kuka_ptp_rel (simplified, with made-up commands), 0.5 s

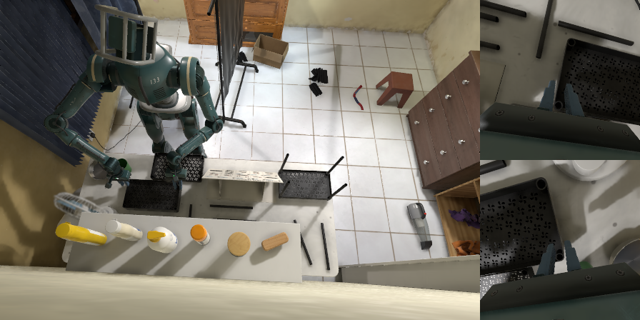R joints 81 35 -121 93 67 -50 71, 469 -188 94, 17 0 -99, -1 -100 0, 19. L joints 15 18 -40 99 4 -77 41, 478 119 97, 49 0 -87, -1 -100 0, 19. Torso joints 496. Base. Camera 923 461 1582, -39 0 -92, -3 100 2

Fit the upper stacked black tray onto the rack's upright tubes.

R: PTP_REL {A1 -0.55, A2 -0.38, A3 0.04, A4 -0.88, A5 -0.02, A6 0.36, A7 -0.26}
L: PTP_REL {A1 0.04, A2 -0.23, A3 -0.09, A4 -0.97, A5 -0.14, A6 0.79, A7 -0.01}
